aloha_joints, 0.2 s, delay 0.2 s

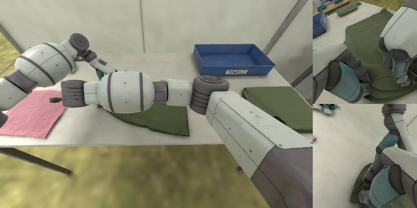R joints 98 0 -88 97 24 -97 91, 652 286 24, 12 0 -99, 99 1 12, 0, tips 22 46 152, 27 69 154, 9 56 79. L joints 91 44 -60 74 107 -88 -67, 751 259 25, -19 -1 -98, 7 100 -2, 0, tips 23 -53 151, 29 -71 154, 6 -68 153. Torso joints 392. Base. Head 0 52. Camera 225 0 536, 62 0 -78, 0 -100 0
[1.596, 0.776, -1.052, 1.298, 1.875, -1.535, -1.161, 0.00, 0.023, -0.053, 0.151, 0.029, -0.071, 0.154, 0.006, -0.068, 0.153, 1.712, 0.006, -1.542, 1.698, 0.417, -1.686, 1.584, 0.00, 0.022, 0.046, 0.152, 0.027, 0.069, 0.154, 0.009, 0.056, 0.079, 0.392, 0.000, 0.000, 0.000, -0.001, 0.901]

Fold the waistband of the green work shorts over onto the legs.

[1.609, 0.777, -1.044, 1.315, 1.877, -1.548, -1.134, 0.00, 0.024, -0.070, 0.144, 0.029, -0.057, 0.148, 0.006, -0.064, 0.151, 1.723, 0.012, -1.509, 1.707, 0.453, -1.704, 1.558, 0.00, 0.023, 0.066, 0.145, 0.028, 0.048, 0.145, 0.009, 0.056, 0.079, 0.392, 0.000, 0.000, 0.000, -0.003, 0.901]
